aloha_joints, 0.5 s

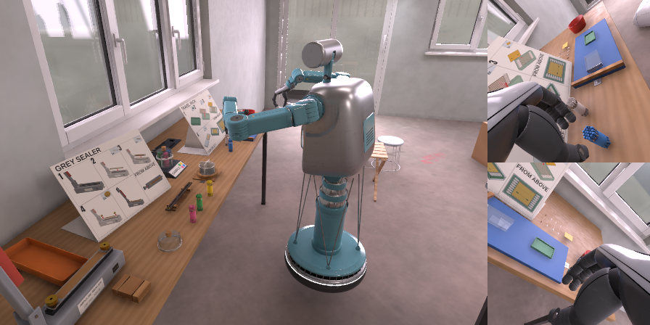R joints 93 75 -75 121 -114 70 -135, 511 -322 163, 0 0 -100, 100 8 0, 40, tips 15 19 124, 21 74 125, 5 74 125. L joints 86 50 -74 104 75 -60 11, 557 171 116, 0 0 -100, -74 68 0, 36, tips 15 -21 124, 21 -72 125, 4 -72 125. Torso joints 234. Base. Camera -447 1514 741, 51 -75 -43, -83 -56 -1
[1.499, 0.876, -1.288, 1.819, 1.309, -1.051, 0.194, 0.38, 0.015, -0.021, 0.124, 0.021, -0.072, 0.125, 0.004, -0.072, 0.125, 1.617, 1.302, -1.309, 2.110, -1.984, 1.215, -2.360, 0.41, 0.015, 0.019, 0.124, 0.021, 0.074, 0.125, 0.005, 0.074, 0.125, 0.234, 0.000, 0.000, 0.000]

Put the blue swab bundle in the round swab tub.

[1.479, 0.848, -1.300, 1.810, 1.265, -1.034, 0.226, 0.33, 0.015, -0.025, 0.124, 0.021, -0.071, 0.125, 0.004, -0.071, 0.125, 1.617, 1.302, -1.309, 2.110, -1.985, 1.214, -2.360, 0.42, 0.015, 0.020, 0.124, 0.021, 0.074, 0.125, 0.005, 0.074, 0.125, 0.234, 0.000, 0.000, 0.000]
